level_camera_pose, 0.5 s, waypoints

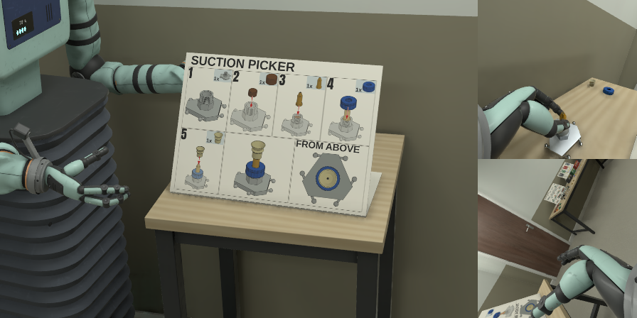R -249 635 1228, 90 -10 41, 42 40 -82, 81, tips 13 -10 103, 18 89 104, 3 90 105. L 18 773 1718, 56 72 -41, -61 2 -79, 2, tips 14 -29 104, 15 -50 106, 6 -37 53. Base. Camera 827, -2 45 89, 100 5 0
R438659557590490541542540418081t500500500i500500500m500500500 L505693680556572459439502421002t500500500i500500500m500500500 B500500500

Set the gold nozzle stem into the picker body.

L505693680556572459439502421016t500512500i499488500m500501505
